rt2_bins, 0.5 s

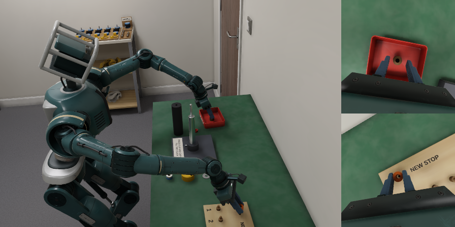R 663 -398 50, 48 -13 -87, -25 -97 1, 24. L 638 270 44, 37 3 -93, 8 -100 0, 44. Base. Camera 463 -1280 1015, -2 85 -52, 100 -2 -8

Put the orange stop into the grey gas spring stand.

0 103 163 187 128 129 165 255 112 121 212 128 127 126 152 128 128 128
